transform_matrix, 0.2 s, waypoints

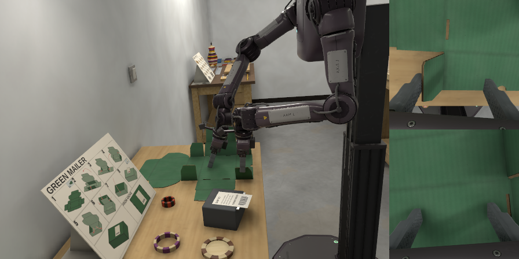R 510 -42 17, 36 0 -93, 1 -100 0, 87. L 362 101 69, 8 -12 -99, 0 -99 12, 80. Base. Camera 301 1274 639, 19 -92 -33, -98 -16 -11
right matrix: 0.933 0.006 0.359 0.510 0.006 -1.000 0.002 -0.042 0.359 0.000 -0.934 0.017; gripper: 0.087
left matrix: 0.997 0.005 0.077 0.362 0.014 -0.993 -0.118 0.101 0.076 0.118 -0.990 0.069; gripper: 0.080
base: 0.000 0.000 0.000

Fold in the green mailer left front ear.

right matrix: 0.939 0.006 0.343 0.506 0.006 -1.000 0.001 -0.044 0.343 0.001 -0.939 0.003; gripper: 0.088
left matrix: 0.998 0.003 0.070 0.364 0.017 -0.980 -0.200 0.086 0.069 0.200 -0.977 0.068; gripper: 0.048
base: 0.000 0.000 -0.001
